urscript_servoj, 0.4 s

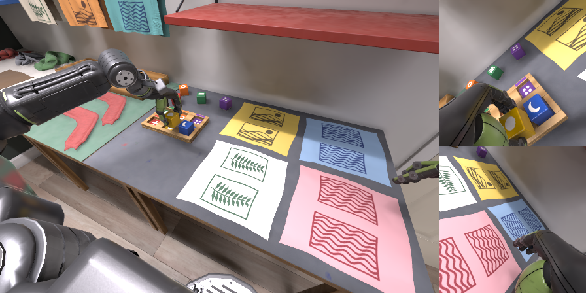R joints 101 77 -76 131 -90 75 -148, 382 -241 130, -1 0 -100, 91 42 -1, 96, tips 15 -12 123, 21 106 124, 4 106 125, -13 107 122, -28 104 102. L joints 101 83 -91 111 79 -65 27, 465 390 78, 0 0 -100, -100 7 0, 35, tips 15 -21 124, 24 -71 126, 6 -71 125, -10 -42 56, -22 -42 51. Torso joints 276. Base. Head 25 45. Camera 94 35 428, 64 30 -71, 42 -91 0
servoj([1.7679, 1.3427, -1.3321, 2.2912, -1.5788, 1.3103, -2.5798]) # right
rq_move(0) # right
set_thumb([0.015, -0.012, 0.123]) # right
set_index([0.021, 0.106, 0.124]) # right
set_middle([0.004, 0.106, 0.125]) # right
set_ring([-0.013, 0.107, 0.122]) # right
set_little([-0.028, 0.104, 0.102]) # right
servoj([1.7653, 1.4477, -1.5851, 1.9375, 1.3775, -1.1406, 0.4704]) # left
rq_move(162) # left
set_thumb([0.015, -0.021, 0.124]) # left
set_index([0.024, -0.071, 0.126]) # left
set_middle([0.006, -0.071, 0.125]) # left
set_ring([-0.010, -0.042, 0.056]) # left
set_little([-0.022, -0.042, 0.051]) # left
set_torso([0.276])
set_base([0.000, 0.000, 0.0000])
set_head([0.4366, 0.7864])

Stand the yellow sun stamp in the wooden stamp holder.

servoj([1.7647, 1.3445, -1.3345, 2.2934, -1.5826, 1.3064, -2.5795]) # right
servoj([1.7292, 1.4320, -1.6162, 1.8229, 1.3547, -1.0730, 0.4477]) # left
rq_move(202) # left
set_thumb([0.016, -0.038, 0.120]) # left
set_index([0.023, -0.061, 0.124]) # left
set_middle([0.006, -0.061, 0.122]) # left
set_ring([-0.011, -0.042, 0.056]) # left
set_little([-0.021, -0.041, 0.051]) # left
set_torso([0.278])
